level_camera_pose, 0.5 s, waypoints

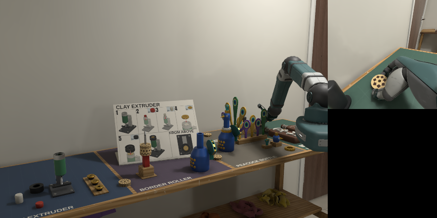R 632 514 2019, -52 71 47, 68 0 74, 27, tips 15 17 124, 15 75 125, 6 44 72. Base. Camera 1328, 0 19 98, 100 2 0
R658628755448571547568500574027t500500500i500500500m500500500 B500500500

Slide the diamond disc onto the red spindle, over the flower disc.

R656620753448571547567500574012t501514498i501487498m500500494
